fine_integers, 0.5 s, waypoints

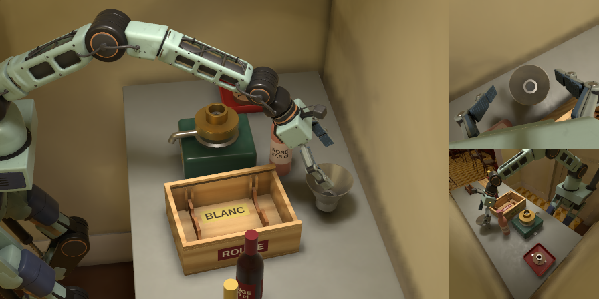R 822 -201 141, 59 -14 -79, -23 -97 0, 138. Base. Camera 407 -1457 1373, 9 73 -67, 99 -12 1
82247,-20119,14099,28872,-3336,9828,13800,0,0,0

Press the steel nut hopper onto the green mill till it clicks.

82220,-20487,12768,28795,-3607,9796,13800,-2,-2,0
